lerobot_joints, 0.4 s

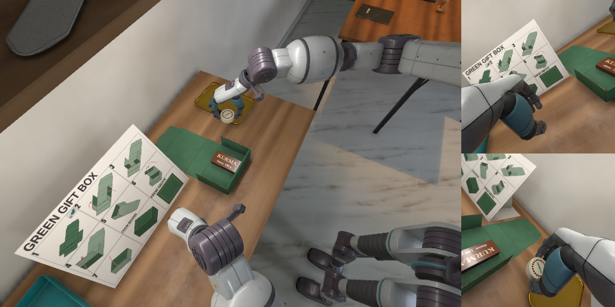R joints 50 47 -51 99 48 -60 21, 719 -221 111, 0 1 -100, 93 37 0, 48, tips 21 24 153, 30 94 154, 5 92 154. L joints 22 33 -20 120 20 -84 30, 603 219 118, 0 0 -100, -100 3 0, 30, tips 21 -33 153, 30 -83 154, 6 -84 154. Torso joints 563. Base. Camera 415 285 830, 26 -43 -87, -89 -46 -3
{"right_j1.pos": 50.4, "right_j2.pos": 46.9, "right_j3.pos": -50.7, "right_j4.pos": 98.7, "right_j5.pos": 48.0, "right_j6.pos": -59.7, "right_j7.pos": 20.8, "right_grip.pos": 41, "right_thumb_x.pos": 21.4, "right_thumb_y.pos": 24.2, "right_thumb_z.pos": 153.0, "right_index_x.pos": 29.5, "right_index_y.pos": 93.8, "right_index_z.pos": 154.4, "right_middle_x.pos": 5.3, "right_middle_y.pos": 92.1, "right_middle_z.pos": 153.9, "left_j1.pos": 22.2, "left_j2.pos": 32.9, "left_j3.pos": -20.0, "left_j4.pos": 119.7, "left_j5.pos": 20.5, "left_j6.pos": -84.5, "left_j7.pos": 29.9, "left_grip.pos": 25, "left_thumb_x.pos": 21.5, "left_thumb_y.pos": -32.8, "left_thumb_z.pos": 153.4, "left_index_x.pos": 30.1, "left_index_y.pos": -83.2, "left_index_z.pos": 154.2, "left_middle_x.pos": 5.6, "left_middle_y.pos": -83.8, "left_middle_z.pos": 154.1, "t1.pos": 563.0, "forward.pos": 0.0, "left.pos": 0.0, "turn_left.pos": 0.0}

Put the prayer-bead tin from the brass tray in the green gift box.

{"right_j1.pos": 49.3, "right_j2.pos": 38.0, "right_j3.pos": -52.5, "right_j4.pos": 105.7, "right_j5.pos": 29.9, "right_j6.pos": -73.4, "right_j7.pos": 44.5, "right_grip.pos": 28, "right_thumb_x.pos": 21.7, "right_thumb_y.pos": 34.4, "right_thumb_z.pos": 151.6, "right_index_x.pos": 29.2, "right_index_y.pos": 87.1, "right_index_z.pos": 153.4, "right_middle_x.pos": 5.6, "right_middle_y.pos": 88.7, "right_middle_z.pos": 153.1, "left_j1.pos": 22.3, "left_j2.pos": 32.9, "left_j3.pos": -20.0, "left_j4.pos": 119.8, "left_j5.pos": 20.5, "left_j6.pos": -84.5, "left_j7.pos": 29.9, "left_grip.pos": 25, "left_thumb_x.pos": 21.5, "left_thumb_y.pos": -32.5, "left_thumb_z.pos": 153.3, "left_index_x.pos": 30.1, "left_index_y.pos": -83.3, "left_index_z.pos": 154.2, "left_middle_x.pos": 5.6, "left_middle_y.pos": -84.1, "left_middle_z.pos": 154.0, "t1.pos": 562.4, "forward.pos": 0.0, "left.pos": 0.1, "turn_left.pos": 0.0}
